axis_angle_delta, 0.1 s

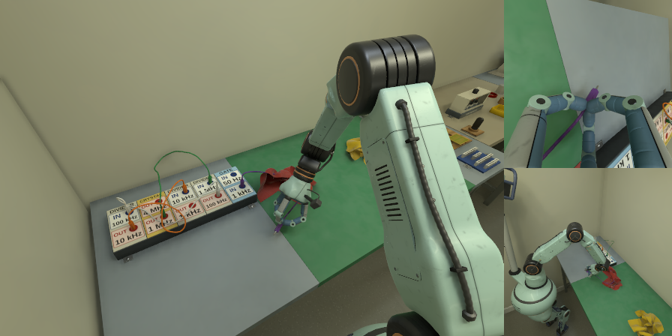R 326 -220 49, 4 59 -81, 90 34 29, 2, tips 0 -10 132, 6 3 129, -8 6 132. Base. Camera 136 206 671, 43 -62 -66, -81 -58 1

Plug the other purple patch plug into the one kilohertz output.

position: 0.1 0.0 1.0; rotation: -0.81 -0.09 0.58 0.9; gripper: 0.0; thumb: 0.0 0.6 -0.4; index: -0.5 -0.3 -0.3; middle: 0.7 -0.6 -0.6
base: 0.0 0.0 0.0
